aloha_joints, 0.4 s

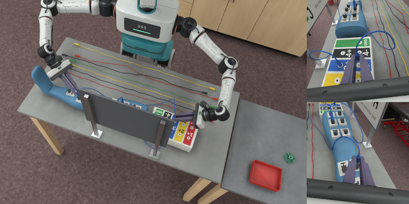R joints 93 72 -96 96 -50 49 -54, 541 -242 147, 36 70 -62, 89 -46 0, 11. L joints 71 62 -67 66 -49 87 -86, 516 313 119, 4 -78 -62, -100 -5 0, 11. Torso joints 314. Base. Camera 1198 262 1449, -48 -6 -87, -26 96 8
[1.240, 1.082, -1.173, 1.151, -0.853, 1.523, -1.499, 0.09, 1.622, 1.249, -1.671, 1.679, -0.868, 0.860, -0.942, 0.08, 0.314, 0.000, 0.000, 0.000]

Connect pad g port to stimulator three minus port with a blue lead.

[1.238, 1.079, -1.172, 1.133, -0.850, 1.535, -1.511, 0.00, 1.604, 1.251, -1.666, 1.671, -0.847, 0.851, -0.971, 0.00, 0.314, 0.000, 0.000, 0.000]
